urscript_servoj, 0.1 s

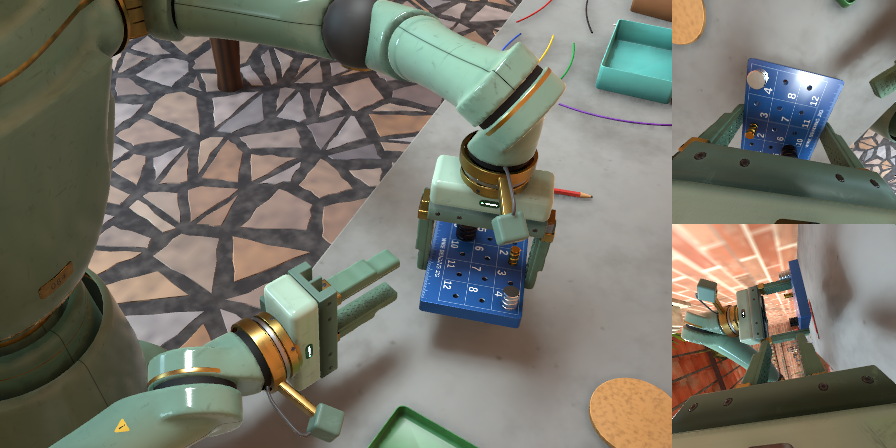R joints 76 33 -67 105 -102 12 -109, 607 48 107, 39 92 0, 0 0 -100, 36. L joints 106 17 -68 61 129 -136 18, 670 142 73, -1 -1 -100, -97 -26 2, 100. Torso joints 139. Camera 807 -403 646, -35 63 -69, 88 48 -1
servoj([1.3276, 0.5771, -1.1665, 1.8357, -1.7864, 0.2066, -1.9069]) # right
rq_move(172) # right
servoj([1.8534, 0.2988, -1.1942, 1.0709, 2.2445, -2.3686, 0.3121]) # left
rq_move(24) # left
set_torso([0.139])

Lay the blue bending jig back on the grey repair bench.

servoj([1.2958, 0.6737, -1.1036, 1.8937, -1.5404, 0.2498, -2.1495]) # right
servoj([1.7903, 0.2083, -1.1524, 0.9889, 2.1021, -2.3133, 0.1604]) # left
rq_move(47) # left
